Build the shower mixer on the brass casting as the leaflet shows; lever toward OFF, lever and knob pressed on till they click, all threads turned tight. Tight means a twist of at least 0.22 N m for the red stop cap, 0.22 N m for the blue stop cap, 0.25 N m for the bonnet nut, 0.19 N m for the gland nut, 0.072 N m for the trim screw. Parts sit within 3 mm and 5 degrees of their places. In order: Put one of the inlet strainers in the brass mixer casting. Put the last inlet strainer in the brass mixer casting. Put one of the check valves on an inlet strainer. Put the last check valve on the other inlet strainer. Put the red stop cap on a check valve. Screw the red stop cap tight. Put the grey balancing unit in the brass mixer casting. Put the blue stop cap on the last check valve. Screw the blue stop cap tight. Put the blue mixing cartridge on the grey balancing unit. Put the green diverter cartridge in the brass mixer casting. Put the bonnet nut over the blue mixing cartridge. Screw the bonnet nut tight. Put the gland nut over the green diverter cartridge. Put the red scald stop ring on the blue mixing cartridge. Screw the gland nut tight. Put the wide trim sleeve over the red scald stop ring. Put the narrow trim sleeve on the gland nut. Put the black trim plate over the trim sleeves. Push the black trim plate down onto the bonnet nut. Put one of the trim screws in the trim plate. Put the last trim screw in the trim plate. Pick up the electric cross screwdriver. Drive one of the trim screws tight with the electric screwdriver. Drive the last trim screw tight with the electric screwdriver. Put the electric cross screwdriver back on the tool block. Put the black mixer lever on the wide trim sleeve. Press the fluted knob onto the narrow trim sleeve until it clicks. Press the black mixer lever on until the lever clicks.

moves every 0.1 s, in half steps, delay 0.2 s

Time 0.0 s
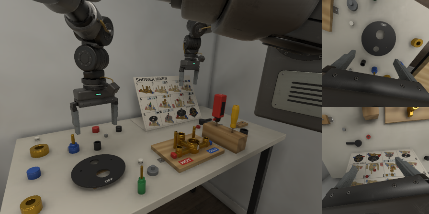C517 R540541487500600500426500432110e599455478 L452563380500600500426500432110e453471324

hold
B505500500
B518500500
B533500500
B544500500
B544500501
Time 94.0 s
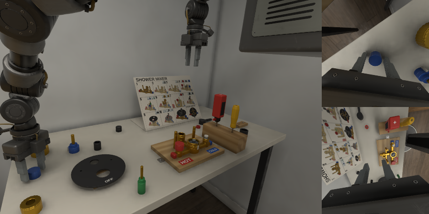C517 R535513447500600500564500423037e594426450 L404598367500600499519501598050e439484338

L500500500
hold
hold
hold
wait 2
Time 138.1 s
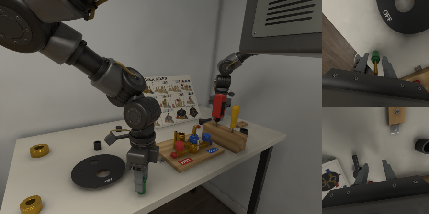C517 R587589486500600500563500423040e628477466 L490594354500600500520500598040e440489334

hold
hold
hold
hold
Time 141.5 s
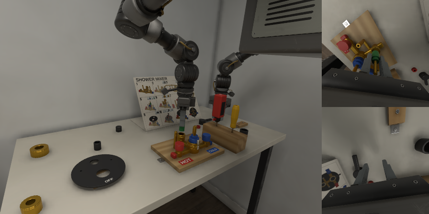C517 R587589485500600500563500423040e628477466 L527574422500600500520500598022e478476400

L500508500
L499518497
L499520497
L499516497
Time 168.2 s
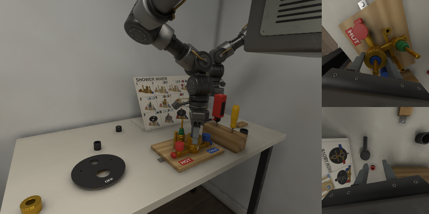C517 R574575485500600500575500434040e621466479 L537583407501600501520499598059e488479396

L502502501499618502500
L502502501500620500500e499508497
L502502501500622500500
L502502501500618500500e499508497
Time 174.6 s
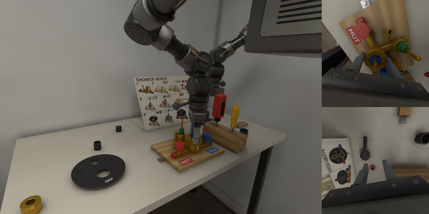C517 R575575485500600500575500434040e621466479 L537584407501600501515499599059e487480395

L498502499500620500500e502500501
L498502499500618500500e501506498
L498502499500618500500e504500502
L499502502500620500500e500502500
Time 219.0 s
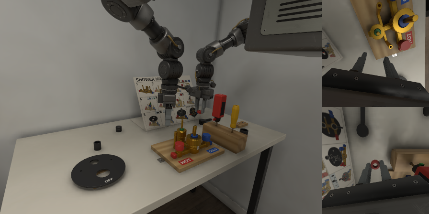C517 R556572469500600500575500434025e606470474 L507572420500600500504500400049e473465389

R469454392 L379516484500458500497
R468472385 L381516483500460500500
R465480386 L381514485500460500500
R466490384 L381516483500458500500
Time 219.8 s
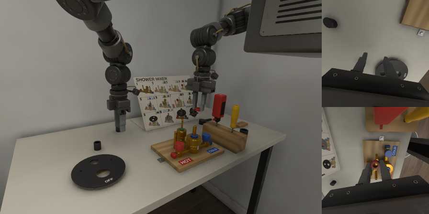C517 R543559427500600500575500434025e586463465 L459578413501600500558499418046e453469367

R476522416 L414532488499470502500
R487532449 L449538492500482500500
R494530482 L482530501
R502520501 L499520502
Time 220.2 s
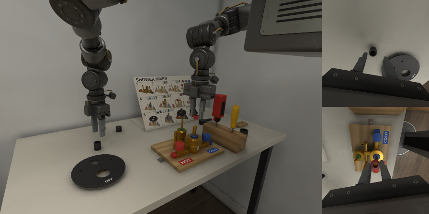C517 R537561407500600500576500434025e572466452 L440583410501600499575499434046e453474364

hold
hold
hold
R498498499
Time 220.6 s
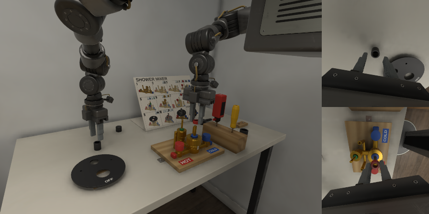C517 R537565407500600500575500434025e571470450 L439587411500600500576500435046e454478365

hold
hold
L503498503
hold
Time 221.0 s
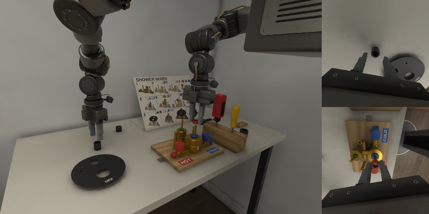C517 R537564407500600500576500434025e571470450 L439587411500600500576500435046e454478365

R500498500
hold
hold
hold
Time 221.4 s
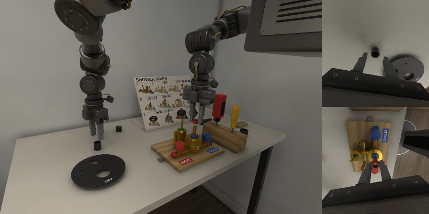C517 R537564407500600500576500434025e571470450 L439587411500600500576500435046e454478365

R500508500
R500514500
R500516500 L500500500
R500512500
R500512500
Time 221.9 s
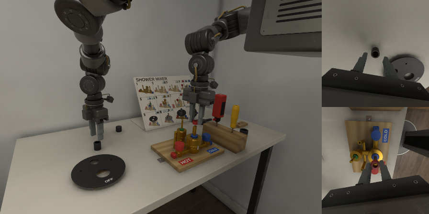C517 R537566407500600500575500434025e571471450 L439587411500600500576500435046e454478365

R500510500
R500508500
hold
hold
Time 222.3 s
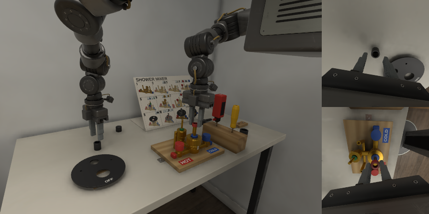C517 R537568407500600500576500434025e571472450 L439587411500600500576500435046e454478365

hold
R500510500
R500520500
R500532500
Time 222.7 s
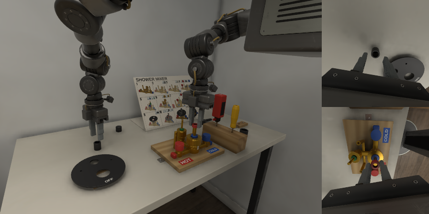C517 R537569407500600500576500434025e571473450 L439587411500600500576500435046e454478365

R500536500
R500530500
R500522500
hold
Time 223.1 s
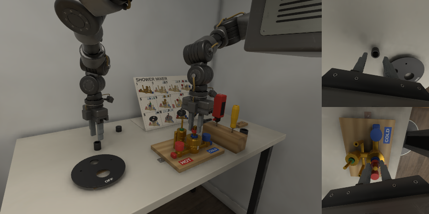C517 R537575407500600500576500434025e571477449 L439587411500600500576500435046e454478365

R500504500500500500510
R500500500
hold
hold
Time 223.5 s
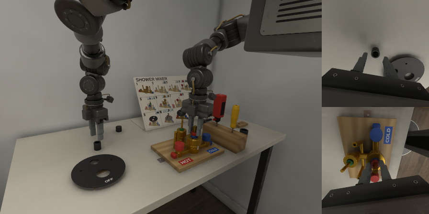C517 R537577407500600500576500435025e571479448 L439587411500600500576500435046e454478365

R500496500
R500478500
R502456501
R504428502
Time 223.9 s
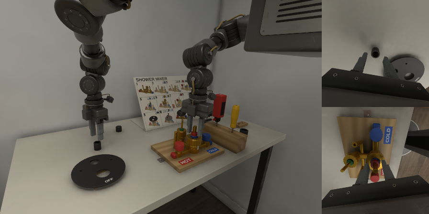C517 R537577407500600500576500434035e571479448 L439587411500600500576500435046e454478365

R507408503e499424519
R513390510e497394518
R521390513e506388522 Le500500500
R531390519e519380523
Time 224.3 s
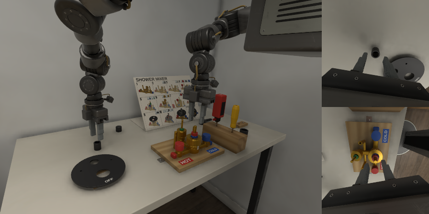C517 R538561408500600500575500434035e571470451 L439587411500600500576500435046e454478365

R541394526500500500504e534384527
R554406536e551400534
R568418544498500499506
R580434553
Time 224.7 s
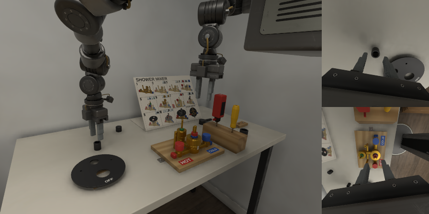C517 R544540412499600500576501434035e574446456 L439587411500600500576500435046e455478365

R588454558499500497503
R595474563
R599488565501500498503
R599498563e614492550
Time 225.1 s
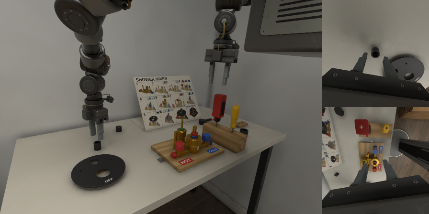C517 R560528422500600500576500435044e590434465 L439587411500600500576500435046e454478365

R598502562
R597508564
R597516564500500500505
R595528563
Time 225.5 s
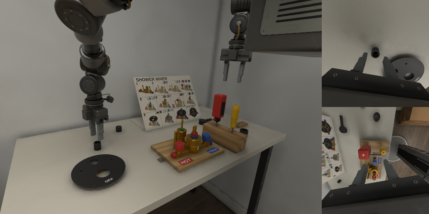C517 R577527434500600500576500435047e613432475 L439587411500600500576500435046e454478365

R592542560e623540512
R584560554
R571574547501500498503
R560590538
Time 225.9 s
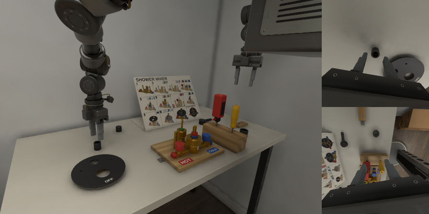C517 R598534448500600500576500435052e640439481 L439587411500600500576500435046e454478365

R548598531
R538606524
R529610519e526572494
R521614513e514572493
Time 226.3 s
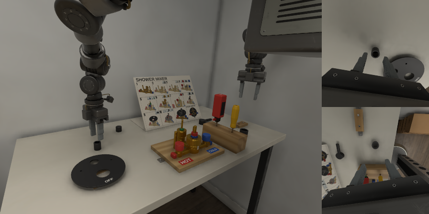C517 R609552455501600499576499435055e656453480 L439587411500600500576500435046e454478365

R513612510e503568493
R508602506
R503590503
R500564500
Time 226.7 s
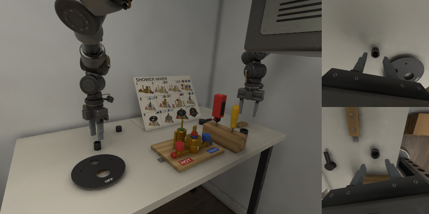C517 R614575458501600499576499435055e659467479 L439587411500600500576500435046e454478365

R498542499
R498518499
R498506499
hold
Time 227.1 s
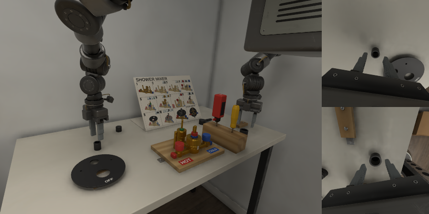C517 R614587458501600500576499435055e657477477 L439587411500600500576500435046e454478365

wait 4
R501500498
hold
hold
hold
R500512500
R499524497
R499538497
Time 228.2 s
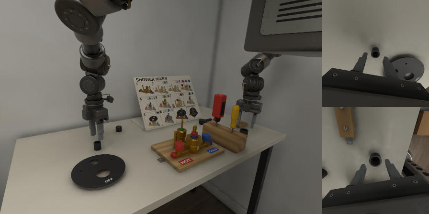C517 R614587458501600500576499435055e657478477 L439587411500600500576500435046e454478365

R498540499
R500534500
R500524500
R500512500
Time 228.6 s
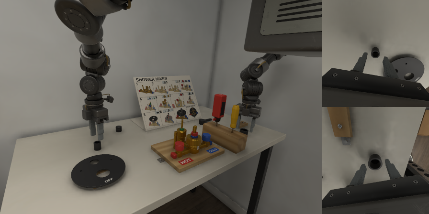C517 R614593457501600500576499435055e656482476 L439587411500600500576500435046e454478365

hold
hold
R500500500500500500483
hold
hold
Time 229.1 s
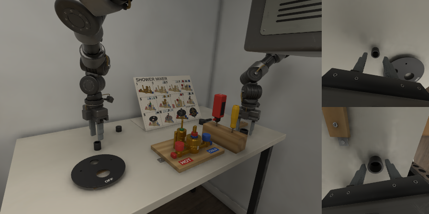C517 R614597458501600500576499435055e655484476 L439587411500600500576500435046e454478365

hold
hold
hold
R501500498500500500497
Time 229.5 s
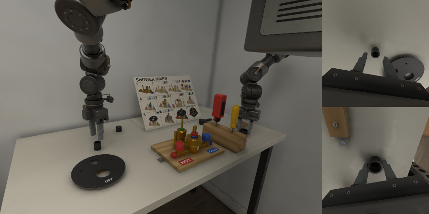C517 R614597458501600500576499435040e655484476 L439587411500600500576500435046e454478365

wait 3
R500480500 L500500500500490500500
R500456500e507468509 L500500500500478500500
R497430501e512450514 L501500498500460500500
R498414499e512442514 L499500497500446500500
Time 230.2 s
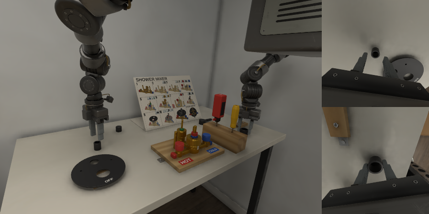C517 R614594457501600500576499435040e656484476 L439587411500600500578500438046e454478365

R493398495e510436513 L499500497500444500500
R490390494e505430513 L501500498500452500500
R486386492e497426512 L501500498500466500500
R481388488e485426511 L501500498500478500500
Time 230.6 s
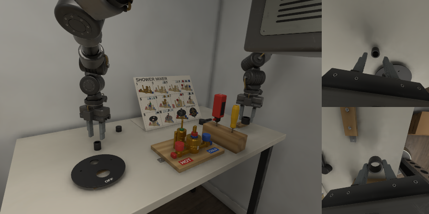C517 R613576457500600500576500435040e658473478 L439587411500600500595500468046e454480364

R475390483e474424511 L500500500
R468392478e464424509 Le501502498
R459396474e454424507
R449402466e436424504 Le501498503
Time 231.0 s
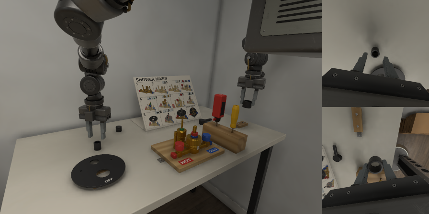C517 R609554454500600500576500435040e656458480 L439587411500600500598500481046e454481363

R439414459e416426500
R427422452
R418442446
R412456442
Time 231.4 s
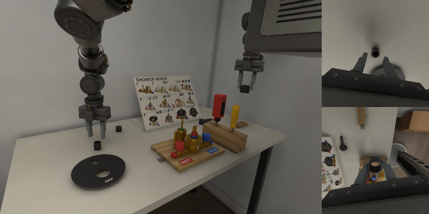C517 R599536448500600500576500434040e644443481 L439587411500600500598500481046e454481363

R406474439
R405486437
R403494436e375488461
R403496436e382490455
